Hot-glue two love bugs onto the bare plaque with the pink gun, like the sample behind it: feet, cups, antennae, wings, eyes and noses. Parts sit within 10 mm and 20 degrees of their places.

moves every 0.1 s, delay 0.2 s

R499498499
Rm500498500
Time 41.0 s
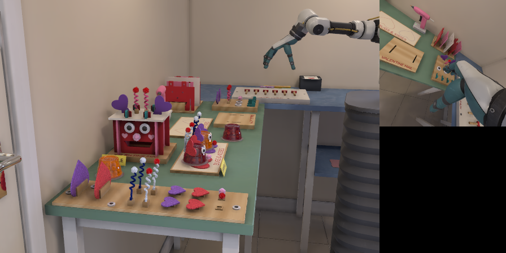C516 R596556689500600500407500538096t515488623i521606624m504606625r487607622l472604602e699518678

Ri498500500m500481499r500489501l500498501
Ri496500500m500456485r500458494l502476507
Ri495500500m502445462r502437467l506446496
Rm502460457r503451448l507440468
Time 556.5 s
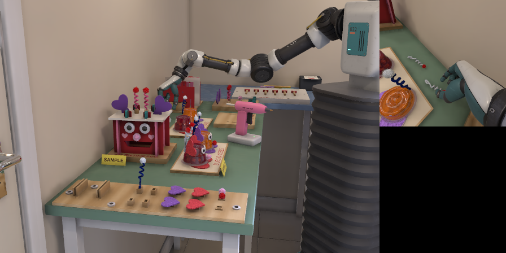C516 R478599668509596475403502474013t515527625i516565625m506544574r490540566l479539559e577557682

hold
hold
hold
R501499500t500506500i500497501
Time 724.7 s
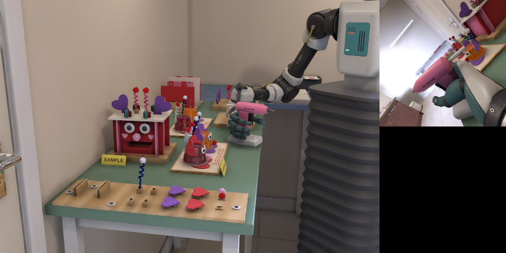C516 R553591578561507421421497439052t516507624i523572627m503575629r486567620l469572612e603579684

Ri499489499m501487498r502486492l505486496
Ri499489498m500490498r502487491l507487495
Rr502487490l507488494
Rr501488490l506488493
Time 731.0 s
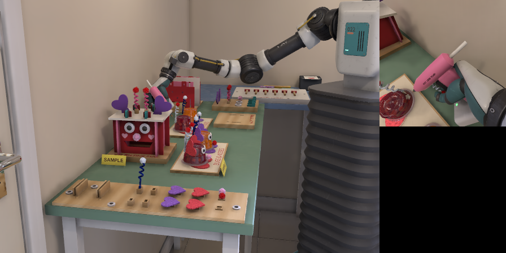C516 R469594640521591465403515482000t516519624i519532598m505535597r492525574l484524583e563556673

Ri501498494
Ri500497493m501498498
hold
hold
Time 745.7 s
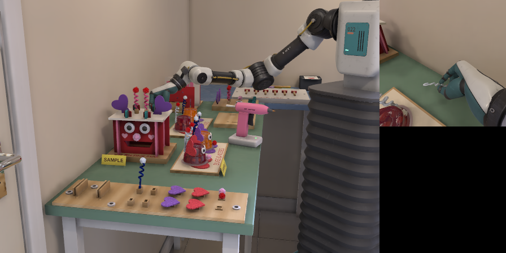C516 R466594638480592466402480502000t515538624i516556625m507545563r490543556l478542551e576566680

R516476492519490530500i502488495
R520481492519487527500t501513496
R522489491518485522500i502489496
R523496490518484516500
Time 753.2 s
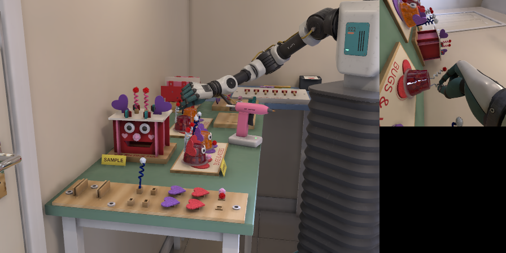C516 R491586626416553492477451416000t514539624i517556625m506544568r490541560l478540555e589552706

Rt500502499m500499501r500499501l501500501
Ri500499500m500499502r500500502l501500502
Rr500500502
Rt501501500m500500502r500500502l500500502
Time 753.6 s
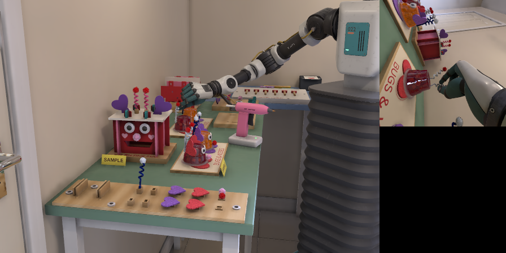C516 R491586626416553492477451416000t514538624i516556625m506544569r490541561l479540555e589552706

Rm500500502
Rr500500501
Rm500500501r500500501
Rm500500501l500500501
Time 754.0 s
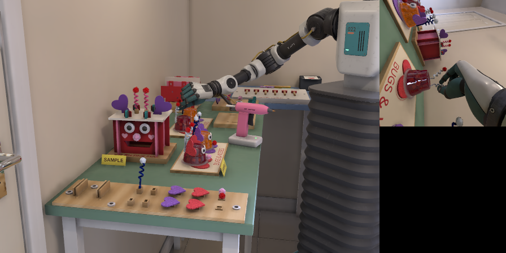C516 R491586626416553492477451416000t515538624i516557626m506543571r490541563l479540557e589552706

hold
Rt500501500r500500501
hold
Rm500500501
Ri500499499
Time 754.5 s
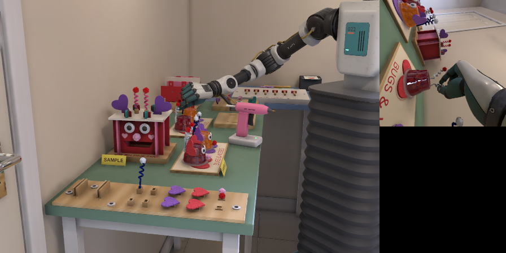C516 R491586626416553492477451416000t515537625i516556626m506543572r490541564l478540558e589552706

hold
hold
hold
hold
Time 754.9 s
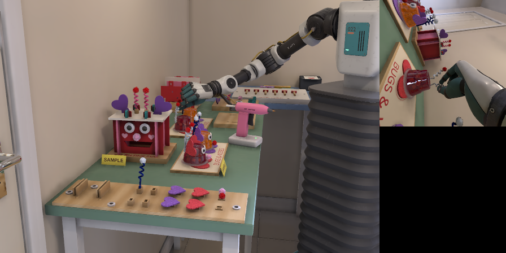C516 R491586626416553492477451416000t515537625i516556625m506543573r490541564l478540558e589552706

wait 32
Ri500499500
hold
hold
hold
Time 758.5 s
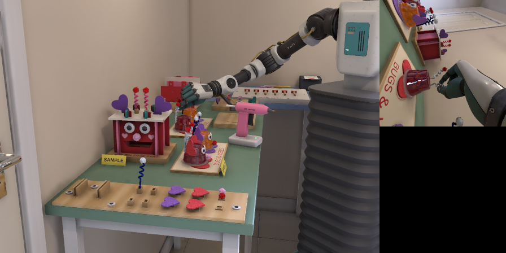C516 R491586626416553492477451416000t515537625i516557625m506543573r490541564l478540558e589552706

hold
hold
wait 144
Ri500499500
Rt500501500i500499500
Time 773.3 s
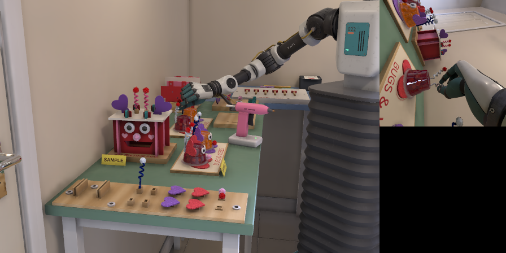C516 R491586626416553492477451416000t515537625i516557626m506543573r490541564l478540558e589552706

Rt500498500i500502500
Rt500496500i500504500
Rt500492500i499508500
Ri499506500m500500501r500500501l500500501
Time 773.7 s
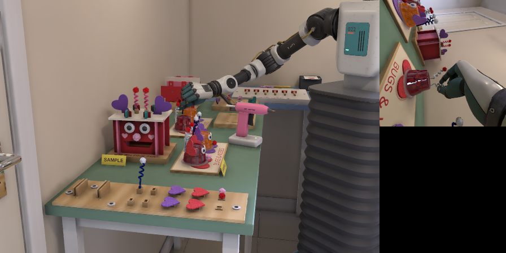C516 R491586626416553492477451416000t514536625i516558626m506543573r490541564l478540558e589552706

hold
hold
Rt501500500r500499501l501499501
hold
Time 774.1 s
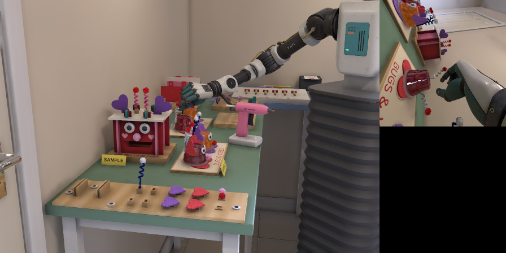C516 R491586626416553492477451416010t514529625i515564626m506543574r490541565l478540559e589552706

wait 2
R505485498t500499500i500502500
R507474499498502499500
R504471501490508497500
R498479505482516494500
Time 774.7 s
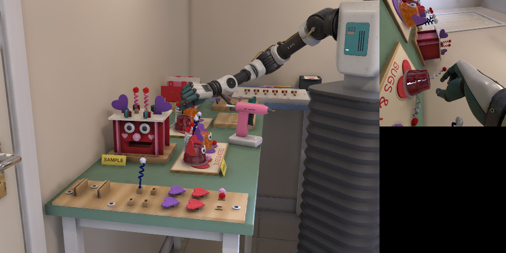C516 R491585626416553492477451416010t515529625i515564626m506543574r490540566l479539560e589551706

R493488506478522492500
R491494506478524491500
R490499505480524489500
R489502504483525485500
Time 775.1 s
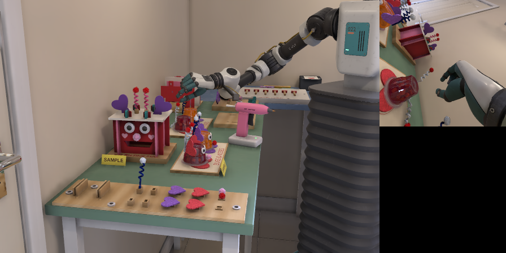C516 R491577628419558495460439432011t515528625i515566626m506543574r490540566l479539560e593555705

R488505504485526481500
R487510503487526475500
R486514503489526470500
R487517503492525465500
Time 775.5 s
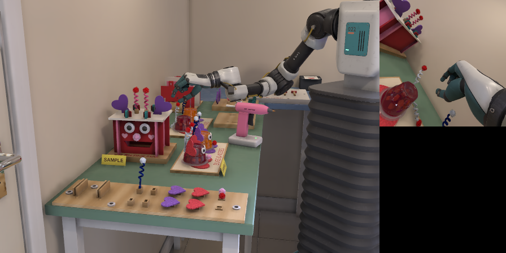C516 R488579631431572504431437465012t515528625i515566626m506543574r490540566l479539560e597574689

R489519503495525462500
R493517504499525461500
R497514503502525462500
R501508502502518472500
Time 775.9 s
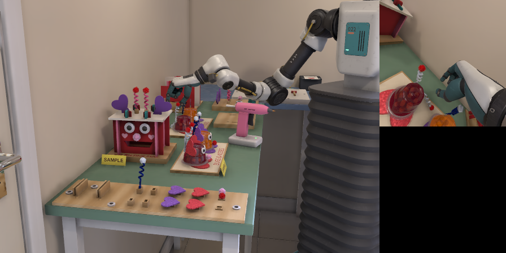C516 R484587633470595512404470498012t515528625i515566626m506543574r490540566l479539560e585579667

hold
R502499502501503497500
hold
hold
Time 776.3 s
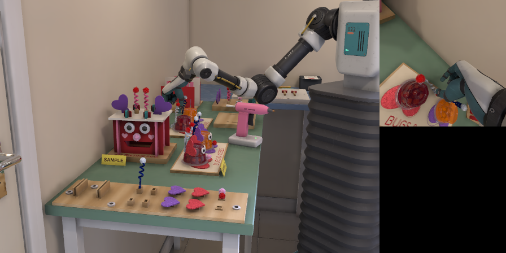C516 R485591634511598515402508521012t515528625i515566626m506543574r490540566l479539560e572573650

R501501500
R502509502500500500500
R503519504
R504526506
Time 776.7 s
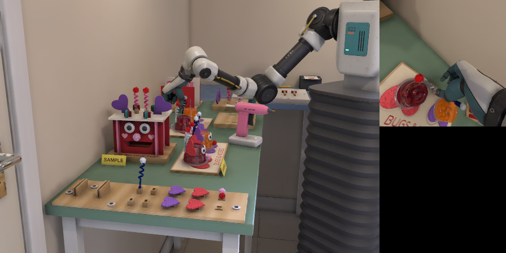C516 R485591634511598516403507521012t515528625i515566626m506543574r490540566l479539560e572573649

R505526505
R504520503
R503512501
R502504500
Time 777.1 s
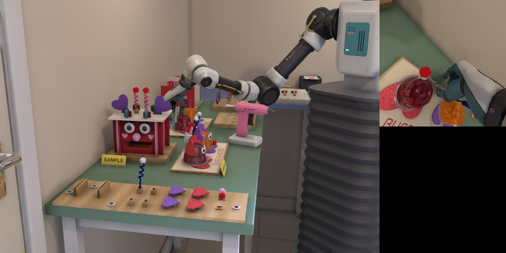C516 R486600636511598515403507521012t515528625i515566626m506543574r490540566l479539560e576575652

R502500500
hold
hold
Rt500507500i500494500
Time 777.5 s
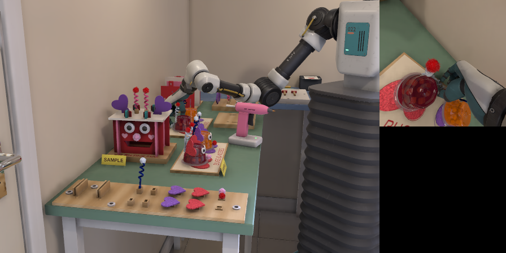C516 R486604637511598515403507521012t515528625i515566626m506543574r490540566l479539560e577576652

hold
Rt500507500i500494500
Rt500503499i500496499
Rt501510496i502488496m500500498r500501498l500501498
Rt502518493i504480492m500500497r500500497l501500497
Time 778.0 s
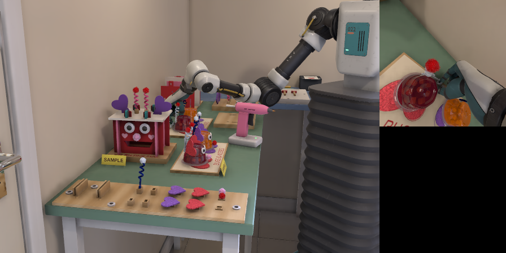C516 R486604637511598515403507521003t515535625i515561626m506543574r490540566l479539560e577576652

Rt502520492i504479491m500500497r500500497l501500497
Rt503522490i504476489m500500497r500500497l501500497
Rt504523489i504475488m500500497r500500497
Rt504525488i504474487m500500497r500500497l500500498
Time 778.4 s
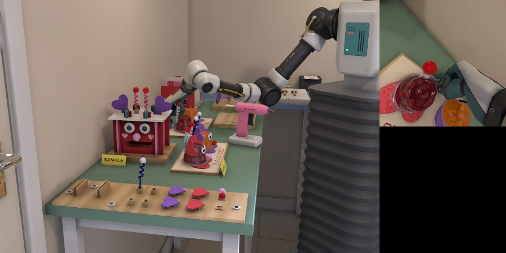C516 R486604637511598515403507521000t514538623i517558625m506544571r490540563l479539557e577576652

Ri505474487m500500497r500500497l500500498
Rt505523489i505475488m500500497l500500498
R499496499500500498500t505522490i505477489m500500497r500501497l500501498
R496493499500500496500t505521491i504478490m500500497l500501498
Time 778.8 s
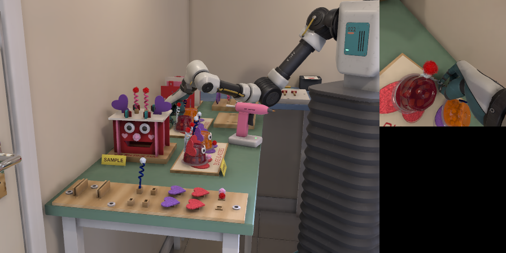C516 R486604637511598515403507521000t513540622i516556624m507544567r490540560l479539554e577576652

R485493499499500493500t505520492i504480491m500500497
R475496501499500489500t505519492i504481491m500501498r499501499l500501499
R469498502500500487500t504517493i503483492
R471498501500500487500t504516493i503484493r499501499l500501499
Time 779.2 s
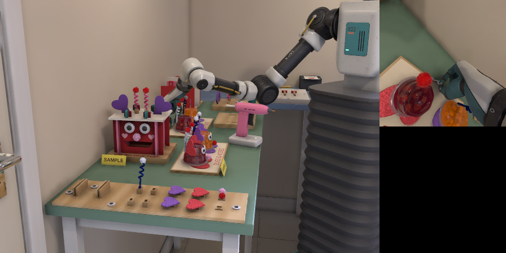C516 R483603636517597515403514521000t513540623i516556624m507544564r491541557l479540552e574574650

R476499500500500490500t504515494i503485494r500501499
R484501500500500493500r500502499
R492504501500500496500
R498505501
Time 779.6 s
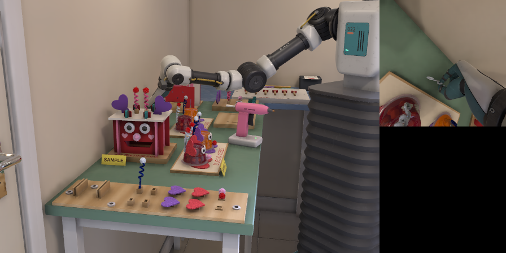C516 R472603637533593514407530521000t514540623i517556624m507545563r490542556l478542551e560559639

R500505501
hold
hold
hold
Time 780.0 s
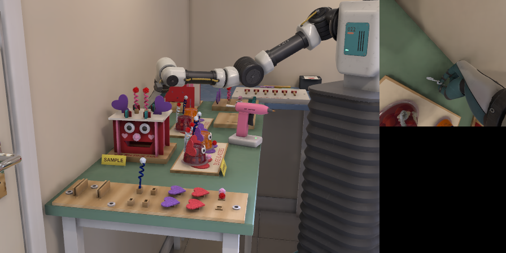C516 R471606637536592514408532521000t514540623i517556624m507545563r490543556l478542551e556554635

hold
hold
hold
R503498501
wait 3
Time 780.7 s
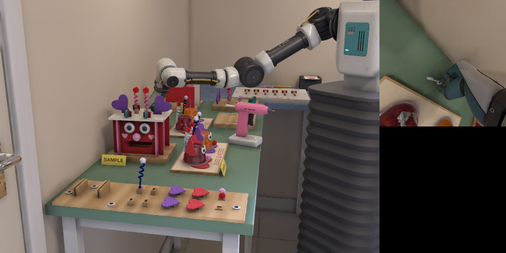C516 R471606637535592515408532521000t514540623i517556624m507545563r490543556l478542551e556554635

R501496500t503510496i501490496
R501495500t501502499i500498499
Rt500498500i500501500
R502495499500500501500t500497500i500503500
R501484497500500507500t500494500i500505500m500500501r500499501l500500501
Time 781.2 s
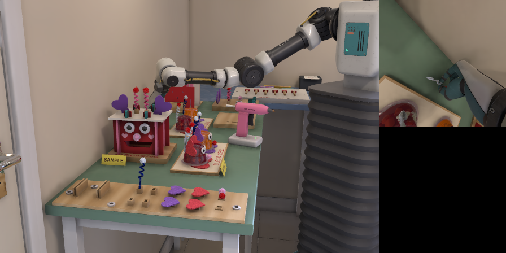C516 R471605637535592514408532522000t514539623i517557625m507545563r490543556l478542551e556554636

R500472494501500513500t501492501i499507500m500499505r500498504l500499504
R501467494501500515500i498505501m500498507r500499503l500499503
R502471494500500513500t501496501m500499507r500499506l501498505
R501482496500500508500m500500506l500500503
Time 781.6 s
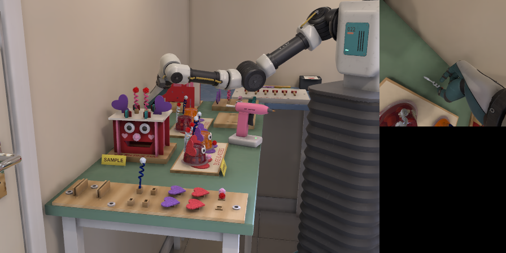C516 R470599636525596515405522522007t514531623i517563625m507544566r490542558l478541553e559558638

Rl500500503
Rr500500502
Rr500500502l501500502
hold
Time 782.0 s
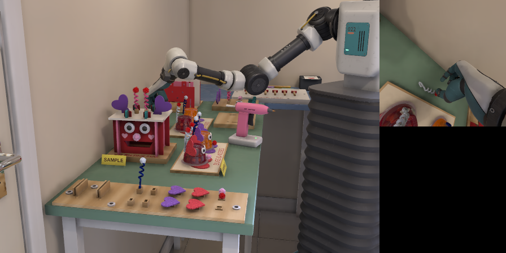C516 R470594635516598515403513522011t515529624i515565626m507543573r490541563l478540557e562562640

R506502502500500503500m499500501r500500502
R512510504500500509500r500499501l500499501
R516518506500500513500r500499501
R516520506500500513500
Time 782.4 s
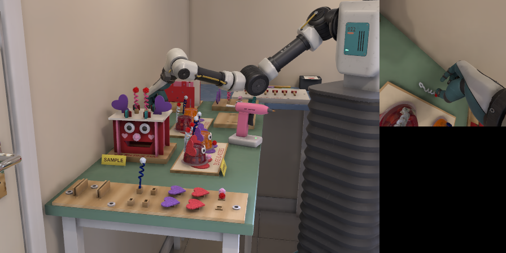C516 R470594635514598515403511522011t515529624i515565626m506543574r490541566l479540559e562563641

R512517504500500509500
R507514502
R502512500
R501510499
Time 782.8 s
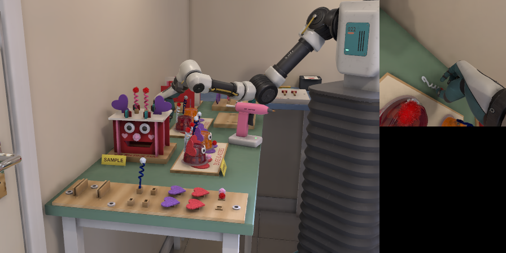C516 R475603637499599515402496521011t515529624i515565626m506543574r490540566l478539560e573574650

R501507499
hold
hold
hold
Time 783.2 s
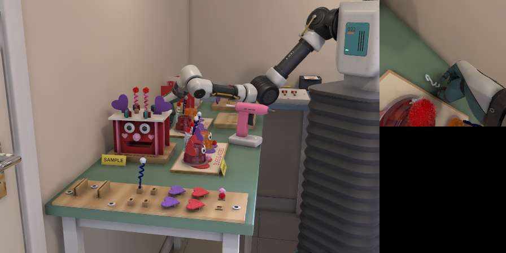C516 R474606637499599515402496522011t515529624i515565626m506543574r490540566l478539560e574574649

R501498500501500501500
R499498501501499502500
R496497501
R494496501
R492494500
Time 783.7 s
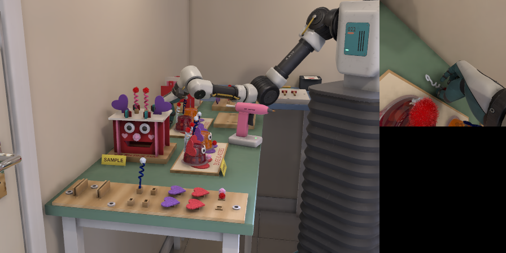C516 R474606637498599516402495521011t515529624i515565626m506543574r490540566l478539560e574575649

R492494500
R492493500
R493494501
R494494501
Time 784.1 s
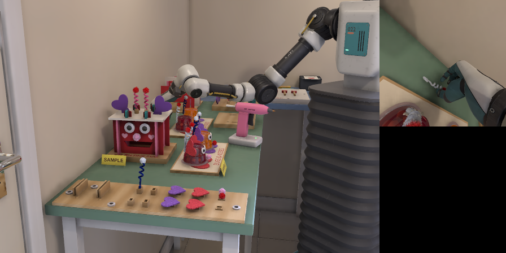C516 R471605637498599516402495521011t515529624i515565626m506543574r490540566l478539560e572573648

R494494501
R494492500
R493489500
R495485500
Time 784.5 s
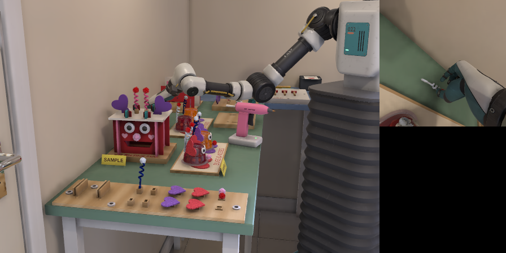C516 R467603638498599516402495521011t515529624i515565626m506543574r490540566l478539560e569570646

R497479500
R499479500
R501486500
hold
